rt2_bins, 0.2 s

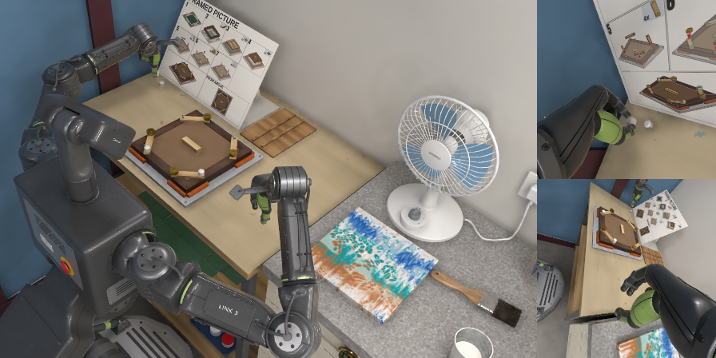R 332 -237 197, 0 0 -100, 49 87 0, 31, tips 15 24 124, 23 70 125, 6 70 125, -10 41 66, -21 39 59. L 615 545 52, 0 0 -100, -67 -74 0, 4, tips 15 -33 124, 16 -59 125, 6 -44 65, -10 -41 57, -21 -40 52. Base. Camera -357 -825 1191, 55 46 -70, 70 -71 8

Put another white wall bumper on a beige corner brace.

0 128 128 128 128 128 128 173 128 128 128 128 128 128 128 128 128 128 128 128 128 128 128 120 103 141 128 127 85 255 128 128 128 128 128 128 128 128 127 128 128 128 128 127 127 128 128 128
